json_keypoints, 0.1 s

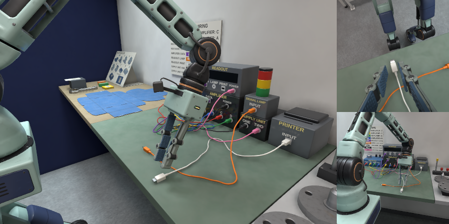R 371 -168 68, -43 5 -90, 8 100 1, 28. Base. Camera 131 -537 355, 54 77 -35, 81 -58 -3
{"arm": {"points": [422.4, -173.9, 176.3, 368.7, -192.4, 67.9, 372.5, -144.5, 68.4]}, "base": [0.0, 0.0, 0.000]}

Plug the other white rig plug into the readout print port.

{"arm": {"points": [422.1, -173.2, 175.4, 369.0, -192.5, 66.8, 372.5, -144.5, 67.2]}, "base": [0.2, 0.0, 0.000]}
